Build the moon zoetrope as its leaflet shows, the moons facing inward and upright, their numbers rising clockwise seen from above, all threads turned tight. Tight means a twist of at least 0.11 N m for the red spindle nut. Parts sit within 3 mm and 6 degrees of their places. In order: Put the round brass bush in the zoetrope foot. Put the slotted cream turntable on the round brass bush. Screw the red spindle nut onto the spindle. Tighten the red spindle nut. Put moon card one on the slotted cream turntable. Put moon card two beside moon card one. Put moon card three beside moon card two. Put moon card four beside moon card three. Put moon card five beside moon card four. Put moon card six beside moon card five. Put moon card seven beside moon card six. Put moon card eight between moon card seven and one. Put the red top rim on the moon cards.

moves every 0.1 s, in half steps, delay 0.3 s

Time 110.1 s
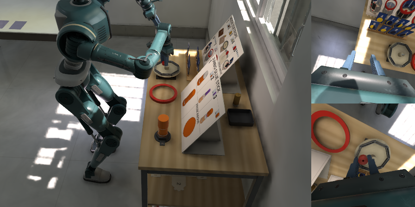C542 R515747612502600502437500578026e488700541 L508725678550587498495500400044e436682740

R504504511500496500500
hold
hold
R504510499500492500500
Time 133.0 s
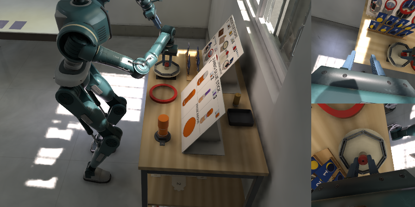C542 R518756620500600500402500518025e482716556 L508725678550587497495500400044e436682740

R503502496500382500500
R500500500500380500500
R498500502500380500500
R500500500500380500500
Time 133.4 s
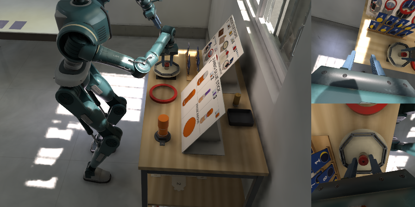C542 R519757620500600500404500473035e484714555 L508725678550587497495500400044e436682740

R500500500500380500500
R500500500500380500500
R500498500500380500500
R500498500500380500500e505488497
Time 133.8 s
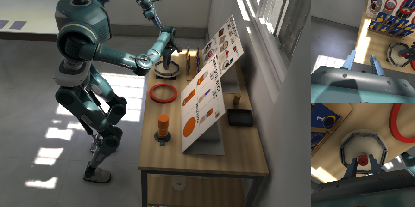C542 R518757620500600499461499408035e486709553 L508725678550587497495500400044e436682740

R500500500500380500500
R500500500500380500500
R502500500500380498500
R500500500500382500500
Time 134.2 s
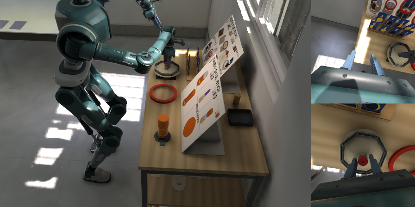C542 R518757620500600499546499411035e487705552 L508725678550587497495500400044e436682740

R500500500500380500500
R500500500500380500500
R500500502500380500500
R500498500500380500500
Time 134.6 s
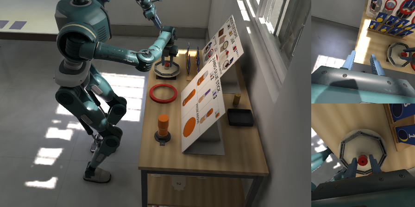C542 R519757620500600499598500479035e489701551 L508725678550587497495500400044e436682740

R500500500500380500500
R500500500500380500500
R500500500500380500500
R500500500500380500500
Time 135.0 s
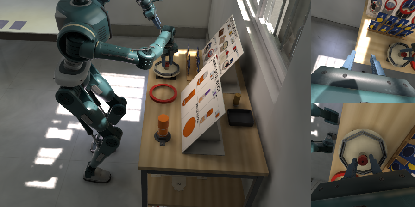C542 R518757620500600500577500563035e489698550 L508725678550587497495500400044e436682740

R500500500498382500500
R500500500498380498500e500498500
R500500502500380498500
R500500500500396500488
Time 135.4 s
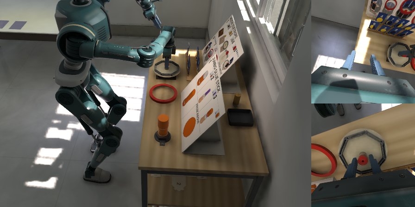C542 R518757620500600500490500599035e490695550 L508725678550587497495500400044e436682740

R500500500500476500500
R500500500500562500500
R500500500500604502496
R500500500500612502500
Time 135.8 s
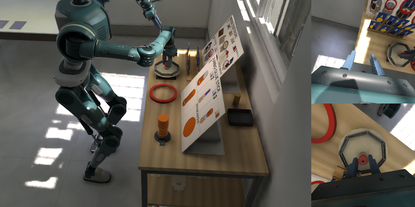C542 R518757620500600500435500576026e490694550 L508725678550587497495500400044e436682740

R500500500500612500500
R500500500502614500500
R500500500502614500500
R500500500502612500500
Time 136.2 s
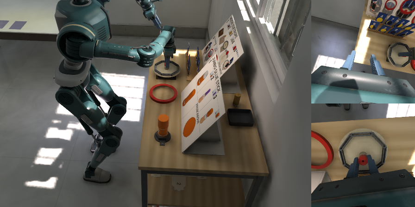C542 R518757620500600499498501600025e490695551 L508725678550587497495500400044e436682740

R502500502502612500500e496518501
R502500502502614500500
R502500502502614500500
R502502500500606500500
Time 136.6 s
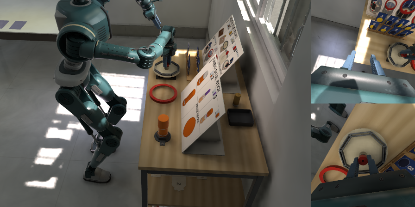C542 R518757620500600500573500569025e490697550 L508725678550587497495500400044e436682740

R502502502500566498500
R502502502500524498500
hold
hold
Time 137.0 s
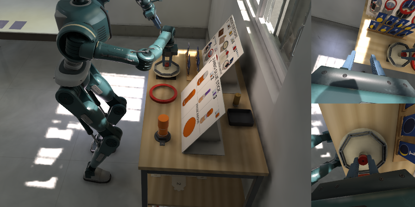C542 R518757620500600499600500498025e489700551 L508725678550587497495500400044e436682740

R504500503502530500492
R504500501502562500500
R502502500500576498504
R502502500500578498500
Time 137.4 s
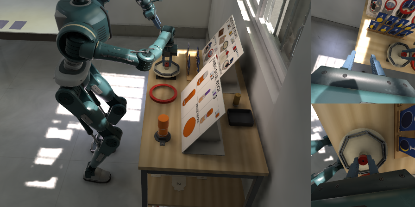C542 R518757620500600499600500491025e489700551 L508725678550587497495500400044e436682740

R504502501500578498500
R504500501500574500500
R500500500500484500500
hold
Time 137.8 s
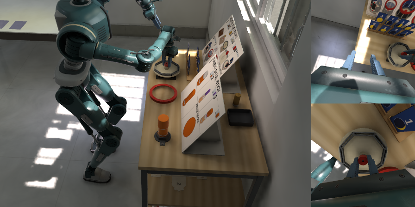C542 R518757620500600500580500440025e488702551 L508725678550587497495500400044e436682740

hold
hold
hold
R500500500500514500500
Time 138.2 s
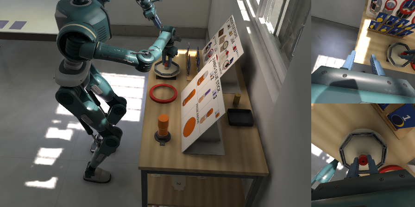C542 R518757620500600500580500440025e488702551 L508725678550587497495500400044e436682740

R500500498500530500500
R500500500500536500500
R500500498500538500500
R500500498500538500500
R500500500500540500500
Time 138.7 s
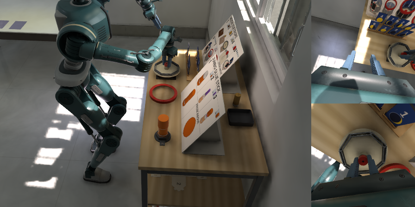C542 R518757620500600500573500432025e488702551 L508725678550587497495500400044e436682740

R502500500500540500490
R502500500500538500500
R500500498500526500500
hold
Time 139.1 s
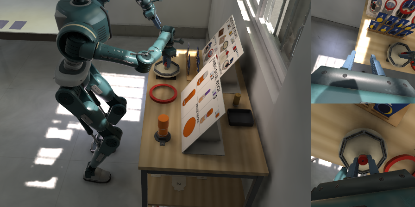C542 R518757620499600500553500415027e488703551 L508725678550587497495500400044e436682740

hold
hold
hold
R500500498498502500510
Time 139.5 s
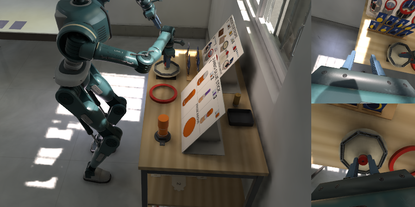C542 R518757620500600500538500407027e488704551 L508725678550587497495500400044e436682740

hold
hold
R500500502
L511504486500510500480
L527512460500528500500
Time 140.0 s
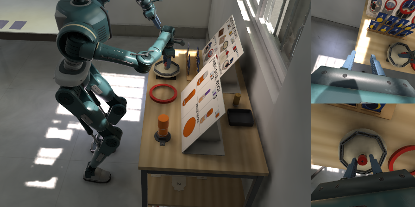C542 R518757619500600499537499407037e488704551 L508725678550587497495500400044e436682740

R500484500502500500506 L546518433500546500500
R500452498 L560524415500560502500
R500436476503498496500 L566526404500568502500
R499444439506494487500 L566526400500570500500
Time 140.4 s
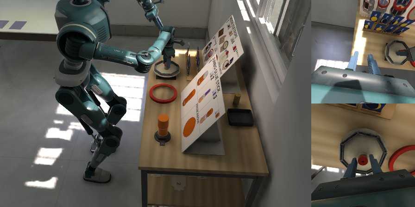C542 R518757620500600499537499407037e488704551 L512726673549587491482500402025e439683739

R498460408509490481500e487500386 L566526400498570500500
R498472394512488480500 L567528398498572500500
R499480392512488480500 L564526402500572500500
R497482392510488479500 L564526402500572500500
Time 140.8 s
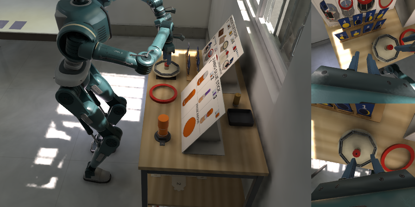C542 R518745611506600503540500408043e489700543 L526732653539587469437500422024e457690731

R497480392510488477500 L563524405498570500500
R497480392512488478500 L560524411498568500500
R496480394512488480500 L550520423498558500500
R496480398510488479500 L539514440500544500500
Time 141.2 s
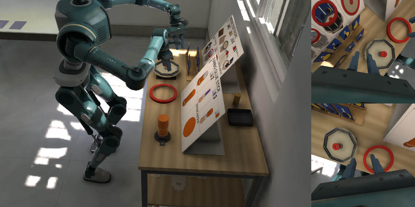C542 R517740588521597513548501412043e481700515 L540738632517587454407499464024e477695714

R497482410509490481500 L525508464500528498500
R498486431506492487500 L511502486500512498500
R497490457503496492500
R499496482
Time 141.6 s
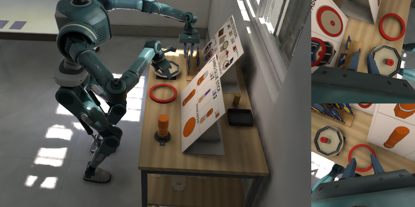C542 R516736566535591523556500417043e462699491 L550742617498587450400499502024e490697691

hold
R500502500500500500500
hold
hold
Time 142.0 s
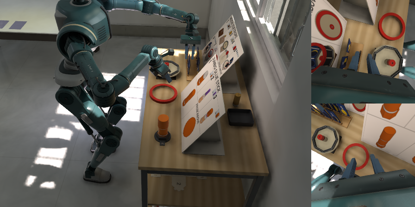C542 R516734558539588527558499418043e451696483 L550742616498587450400500505024e491697687

L504526503
L505550505498500500500
L504558503
L502548502
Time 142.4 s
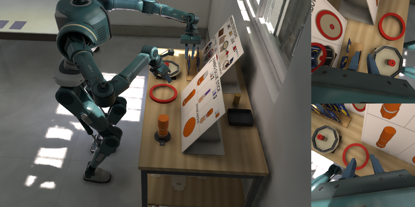C542 R516734558539588527558499418043e451696483 L551744616498587450400500505024e491698687

L500528500
hold
hold
hold
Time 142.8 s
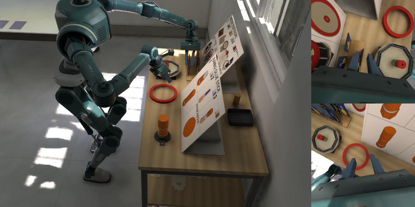C542 R516734558539588527558499418043e451696483 L551754617498586450400500505024e490702686

L500500500500500500476
hold
L502500500
hold
hold
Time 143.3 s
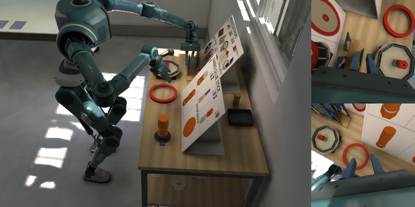C542 R516734558539588527558499418043e451696483 L551754616498586450400500505015e490702686

hold
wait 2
L498486500
L496464499
L482450501
